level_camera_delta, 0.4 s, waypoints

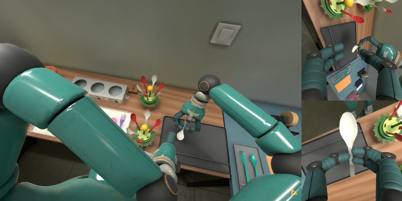R 168 563 221, -20 92 -32, -86 -1 50, 2, tips 0 -12 130, 12 8 131, -12 7 131. L 81 467 124, 24 78 57, 27 -62 74, 36, tips 0 27 145, 12 -26 146, -12 -26 147. Base. Camera 1588, 4 84 54, 100 -5 0

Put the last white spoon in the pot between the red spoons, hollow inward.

R496456478489491508498t500505497i500496498m500495498 L552485494526505490501t500500500i500500500m500500500 B500500500
